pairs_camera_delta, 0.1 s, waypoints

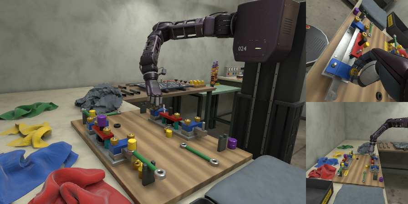R 8 21 841, -11 89 44, 35 45 -82, 15, tips 12 24 104, 20 51 105, 5 52 105, -8 34 52, -17 33 47. Base. Camera 319, 3 -97 -25

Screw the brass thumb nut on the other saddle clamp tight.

position x=-1 y=+0 z=+1 rotation rx=-1.6 ry=+35.7 rz=+9.0 grip=-15 thumb thumb_x=+3 thumb_y=+15 thumb_z=-4 index index_x=-2 index_y=-7 index_z=-2 middle middle_x=+0 middle_y=-7 middle_z=-2 ring ring_x=+0 ring_y=+0 ring_z=-2 little little_x=+0 little_y=+0 little_z=-2 | base forward=+0 left=+0 turn_left=+0.0
